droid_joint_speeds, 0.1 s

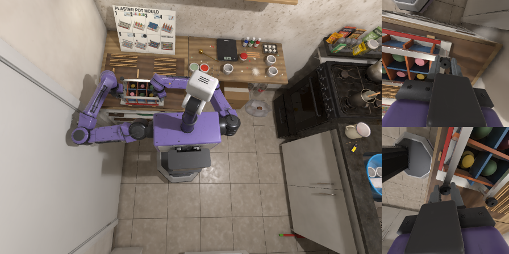R joints 74 -7 104 93 23 135 110, 341 145 98, 0 0 -100, 91 42 0, 27. L joints 124 102 61 127 -51 -121 -115, 358 417 98, 0 0 -100, 5 100 0, 27. Torso joints 728. Base. Camera -181 78 1193, 26 -11 -96, -7 -99 10

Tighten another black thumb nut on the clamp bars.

[-0.22, -0.08, 0.15, -0.01, -0.56, 0.41, 1.51, 1.00, 0.17, 0.00, -0.16, -0.03, 0.04, -0.08, -1.83, 1.00, 0.000, 0.000, 0.000, 0.00]
